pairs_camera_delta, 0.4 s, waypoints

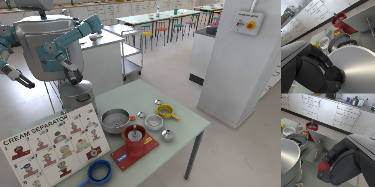R -594 -53 878, 36 52 78, 69 42 -59, 20, tips 15 28 124, 21 63 126, 5 63 125. L -416 -80 1019, 0 82 57, -96 -16 22, 40, tips 15 -19 124, 21 -74 126, 4 -73 126. Base. Camera 824, 0 -82 -57

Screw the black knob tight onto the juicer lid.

R: position x=+0 y=+0 z=+0 grip=-15 thumb thumb_x=+2 thumb_y=+16 thumb_z=-5 index index_x=-1 index_y=-13 index_z=-4 middle middle_x=-1 middle_y=-4 middle_z=-2 | L: position x=+0 y=+0 z=+0 rotation rx=+0.0 ry=+2.6 rz=+1.8 grip=-8 thumb thumb_x=+0 thumb_y=+0 thumb_z=+0 index index_x=+0 index_y=+8 index_z=+0 middle middle_x=+0 middle_y=+9 middle_z=+0 | base forward=+0 left=+0 turn_left=+0.0
